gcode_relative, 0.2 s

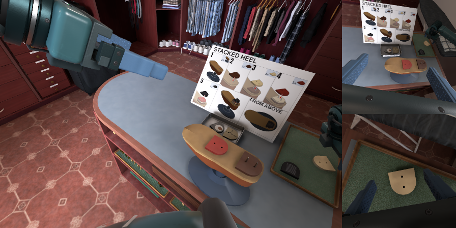R 556 -468 66, 6 -40 -91, -99 -12 -1, 88. L 350 128 455, 62 -56 -56, -66 -75 1, 110. Base. Camera 110 19 572, 71 16 -69, 22 -97 0

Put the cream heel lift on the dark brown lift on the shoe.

T1 G91 G1 X-1.2 Y-0.9 Z-16.0 A0.3 B0.1 C-0.6 S76.1
